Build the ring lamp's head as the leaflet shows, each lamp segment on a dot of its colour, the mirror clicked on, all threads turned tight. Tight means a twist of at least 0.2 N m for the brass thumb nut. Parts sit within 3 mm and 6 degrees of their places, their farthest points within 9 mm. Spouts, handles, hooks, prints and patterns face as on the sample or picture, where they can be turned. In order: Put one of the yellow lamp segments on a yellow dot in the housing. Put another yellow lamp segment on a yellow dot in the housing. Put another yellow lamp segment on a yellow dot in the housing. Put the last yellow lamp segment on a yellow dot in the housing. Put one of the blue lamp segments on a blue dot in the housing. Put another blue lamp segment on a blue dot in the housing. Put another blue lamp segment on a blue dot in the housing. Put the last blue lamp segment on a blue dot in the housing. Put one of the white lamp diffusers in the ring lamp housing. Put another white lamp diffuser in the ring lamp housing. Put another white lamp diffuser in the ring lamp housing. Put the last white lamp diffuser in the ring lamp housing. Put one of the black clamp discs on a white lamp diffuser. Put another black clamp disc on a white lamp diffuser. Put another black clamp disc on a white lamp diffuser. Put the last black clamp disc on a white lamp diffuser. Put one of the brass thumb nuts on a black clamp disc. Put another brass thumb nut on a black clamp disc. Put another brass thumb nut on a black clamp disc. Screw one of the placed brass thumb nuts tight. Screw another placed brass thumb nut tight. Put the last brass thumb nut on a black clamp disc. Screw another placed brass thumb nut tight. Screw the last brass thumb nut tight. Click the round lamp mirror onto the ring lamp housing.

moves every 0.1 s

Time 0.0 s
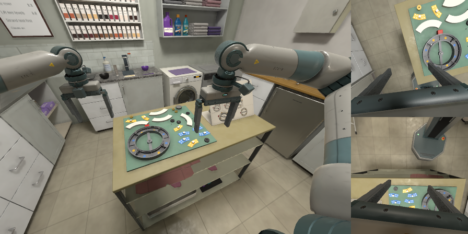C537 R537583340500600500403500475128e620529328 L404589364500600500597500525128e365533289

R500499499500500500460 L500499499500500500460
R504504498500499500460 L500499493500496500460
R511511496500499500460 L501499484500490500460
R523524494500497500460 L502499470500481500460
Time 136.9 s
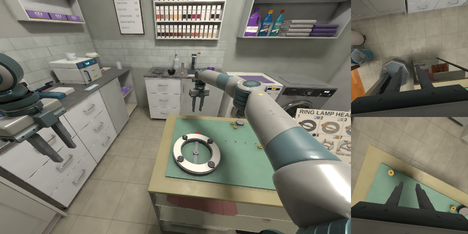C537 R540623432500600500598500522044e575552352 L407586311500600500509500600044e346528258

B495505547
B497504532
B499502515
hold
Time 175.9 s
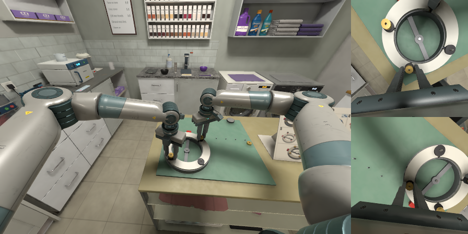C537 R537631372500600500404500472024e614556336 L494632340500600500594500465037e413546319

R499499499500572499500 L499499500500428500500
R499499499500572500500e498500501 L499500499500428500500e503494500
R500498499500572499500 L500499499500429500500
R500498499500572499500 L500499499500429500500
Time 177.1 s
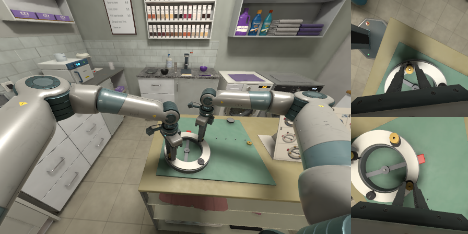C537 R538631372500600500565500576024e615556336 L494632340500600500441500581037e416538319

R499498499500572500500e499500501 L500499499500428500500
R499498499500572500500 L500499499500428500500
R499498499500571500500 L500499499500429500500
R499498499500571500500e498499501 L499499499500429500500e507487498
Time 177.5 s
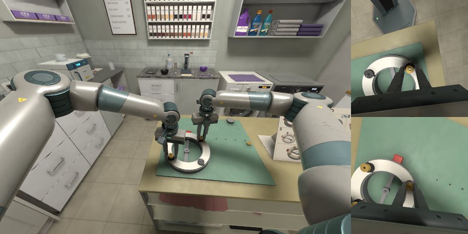C537 R537632372500600500600500500024e614557336 L494632340500600500400500508037e417534318

R499499499500572500500 L499499498500429500500
R499499499500572500500 L499499498500428500500
R499499499500572500500 L499499499500428500500
R499499499500571500500e499501501 L499499499500428500500
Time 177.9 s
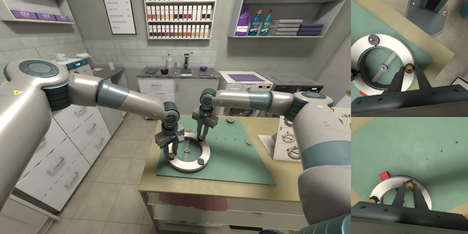C537 R537632372500600500566500425024e614556336 L494632340500600500429500430037e419528317

R499499499500571500500 L500499499500429500500
R499499499500571500500 L500499499500430501500
R499499499500555500500e498500501 L499499499500446501500
R499499499500531500513 L499499499500469500463
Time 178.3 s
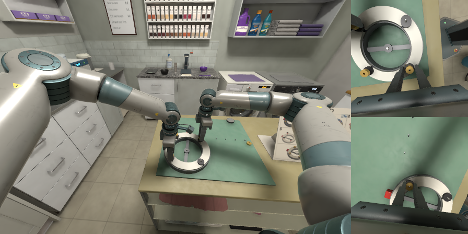C537 R537632372500600500497500400024e614557336 L494632341500600500495500400032e423524317

R499499499500496500500 L499499498500504500500
R499499499500463500500 L499499499500537500500
R500498498500441500500 L499499499500559500500
R500498498500432500500e500499500 L499499499500568500500e493515503
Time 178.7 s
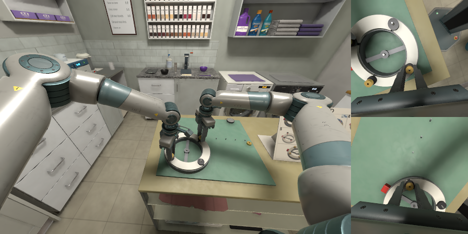C537 R537632372500600500538500407037e614557336 L494632340500600500455500411026e422526317

R500499498500429500500 L499499499500571500500
R500499499500429500500 L499499499500571500500
R499499499500428500500 L499499499500572500500
R499499499500428500500e499499501 L500499499500572500500e495514503
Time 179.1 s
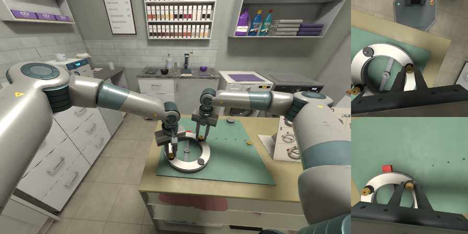C537 R538632372500600500594500467037e614556336 L494632340500600500403500475026e419530318

R499499499500428500500 L500499499500572500500
R500499499500429500500 L500499499500571500500
R500499499500429500500 L500499499500571500500
R500499499500429500500e499499500 L500499499500571500500e498512502
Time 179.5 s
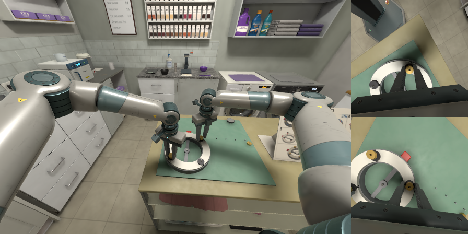C537 R538632372500600500587500549037e614557336 L494632340500600500417500556026e417535318

R499498498500428501500 L500499499500572500500e496516502
R499498498500428500500 L500499499500572500500
R499499499500428500500 L501499499500572500500
R499499499500429500500 L501499499500572500500
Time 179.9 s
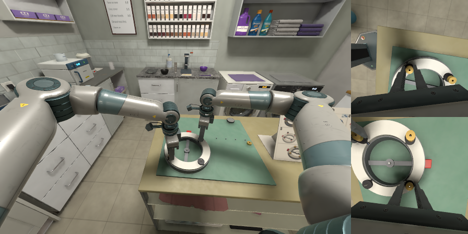C537 R538631372500600500519500598037e615556336 L494632340500600500488500599026e415539319

R500499499500429500500e499500502 L501499498500571500500e498509501
R500499499500429500500 L501499498500571500500
R500499499500428500500 L501499498500572500500
R499499498500428500500e498499501 L501499498500572500500
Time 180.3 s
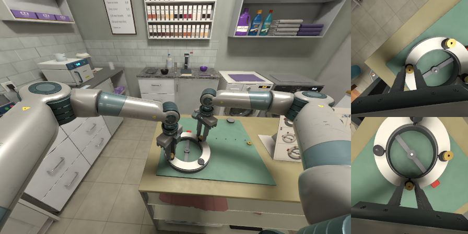C537 R538632372500600500439500579037e615556336 L494632340500600500567500574026e414542319

R500498498500428500500 L501499498500572500500
R500498498500429500500 L500499498500572500500
R500498499500429500500 L500499498500572500500e500507501
R499499499500429500500 L500499498500572500500
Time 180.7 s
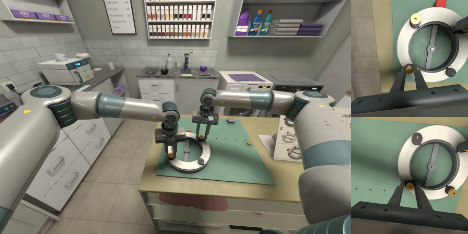C537 R538631371500600500400500506037e615556336 L494632341500600500600500498026e413545319

R499499499500428500500 L500499498500571500500
R499499498500428500500e498499501 L500499498500571500500
R499499499500428500500 L500499498500571500500
R499498499501439500500 L500499498500561500500
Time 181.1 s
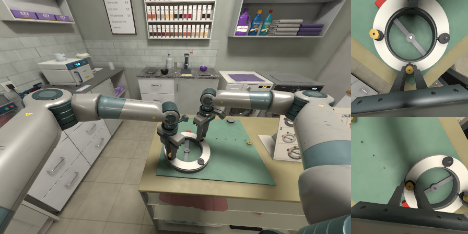C537 R538631372500600500430499429037e615555336 L494632341500600500565500424026e413547319

R499499499501462500500 L500499498500539500500
R500499498
hold
R500498499500499499500
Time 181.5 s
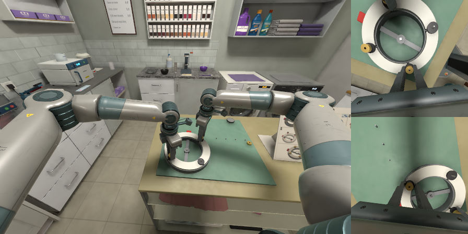C537 R538631371500600500448500415037e615556336 L494632340500600500545500411026e413548319

hold
L499499498
R499499498500503500463 L499499498500498500511
R499499498500522500500 L499499498500479500500e502495500
